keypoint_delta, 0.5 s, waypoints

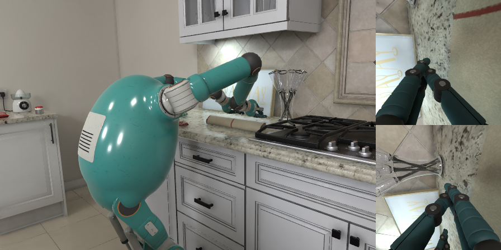R 399 254 1638, 71 31 63, -23 95 -21, 0, tips 0 21 143, 12 20 157, -12 19 157. L 284 286 1753, 60 62 50, -48 78 -40, 0, tips 0 -25 141, 12 -25 157, -12 -24 158. Base. Camera 1242, -1 19 98, 100 3 0

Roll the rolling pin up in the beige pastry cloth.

R456493463503481504505482506t500514491i500494499m500494499 L453495462515478512512476509t500487491i500509499m500510499 B500500500
